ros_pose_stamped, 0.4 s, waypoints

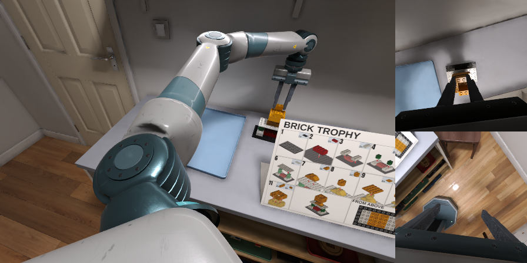R 440 -279 246, 0 0 -100, 0 -100 0, 128. L 678 556 163, 0 0 -100, 69 -72 0, 30. Base. Head 68 41. Camera 87 79 592, 28 70 -66, 93 -38 0
right_pose: {position: {x: 0.4405, y: -0.2793, z: 0.2465}, orientation: {x: 1.000, y: 0.000, z: -0.001, w: 0.000}}
right_gripper: {position: 0.1280}
left_pose: {position: {x: 0.6782, y: 0.5564, z: 0.1629}, orientation: {x: 0.928, y: 0.373, z: 0.001, w: 0.001}}
left_gripper: {position: 0.0304}
base: {forward: 0.0000, left: 0.0000, turn_left: 0.000}
head: {pan: 1.182, tilt: 0.717}

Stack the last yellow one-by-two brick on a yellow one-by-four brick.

right_pose: {position: {x: 0.4407, y: -0.2793, z: 0.2463}, orientation: {x: 1.000, y: 0.000, z: -0.001, w: 0.000}}
left_pose: {position: {x: 0.6783, y: 0.5563, z: 0.1596}, orientation: {x: 0.928, y: 0.372, z: 0.001, w: 0.001}}
left_gripper: {position: 0.0000}
base: {forward: -0.0001, left: 0.0000, turn_left: 0.000}
